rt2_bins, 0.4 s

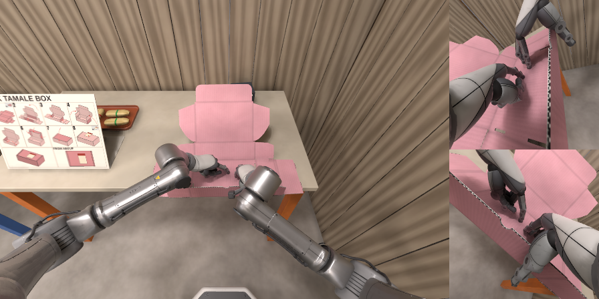R 514 -63 798, 0 0 -100, 98 20 0, 104, tips 9 -11 133, 25 111 135, 7 112 135, -11 113 131. L 567 56 783, 5 -9 -99, -52 85 -10, 0, tips 27 -85 102, 31 -119 131, 5 -44 70, -11 -40 63. Base. Head 0 49. Camera 130 1 1458, 66 0 -75, 1 -100 0

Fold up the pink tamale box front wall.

0 128 128 122 128 128 128 0 128 129 129 128 128 128 128 128 128 128 128 128 128 132 154 128 128 124 255 128 128 128 128 129 128 128 128 128 128 128 128 128 128 128 128 128
